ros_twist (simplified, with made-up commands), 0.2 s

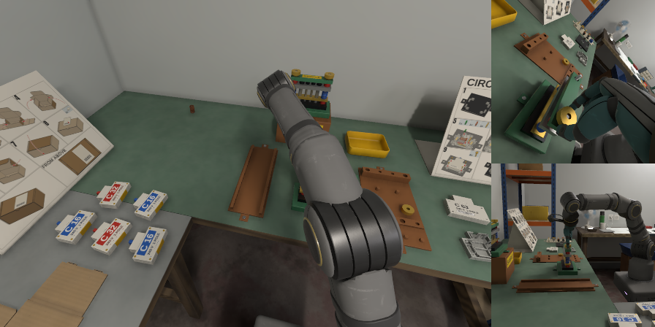R 468 116 935, 0 0 -100, -16 -99 0, 15, tips 12 20 105, 12 58 106, 6 37 53. Base. Camera 20 179 1344, 71 17 -69, 23 -97 0

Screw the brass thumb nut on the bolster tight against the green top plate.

twist: {linear: {x: 0.002, y: 0.001, z: 0.000}, angular: {x: -0.02, y: 0.01, z: 1.97}}
gripper: {position: 0.017}
thumb: {thumb_x: 0.000, thumb_y: -0.011, thumb_z: 0.002}
index: {index_x: -0.001, index_y: 0.012, index_z: 0.002}
middle: {middle_x: 0.000, middle_y: 0.000, middle_z: 0.000}
cmd_vel: {linear: {x: 0.000, y: 0.000}, angular: {z: 0.00}}
